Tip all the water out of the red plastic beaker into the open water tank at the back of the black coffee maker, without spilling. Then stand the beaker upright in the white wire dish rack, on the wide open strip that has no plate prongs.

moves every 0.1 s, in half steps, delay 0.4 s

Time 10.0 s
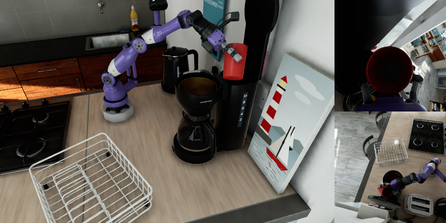C537 R552578415561548437478434428063

R507502504475490518500
R502498504475494518500
R501494503473496517500
R500494500473500514500
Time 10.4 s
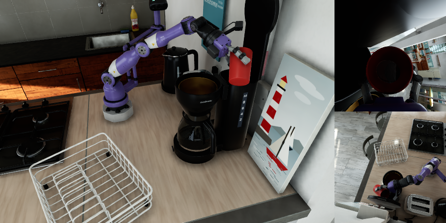C537 R555580413562545436495421439063

R497494501474504512500
R497496501475506510500
R497496501474508508500
R498496503472508507500
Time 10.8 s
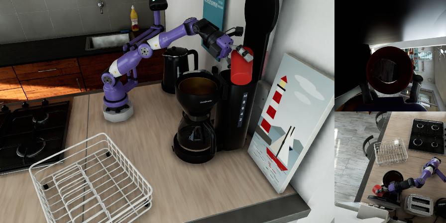C537 R556580414560540430512410459063

R495494504472508507500
R495494504474508508500
R497496505472510507500
R499496506472510507500
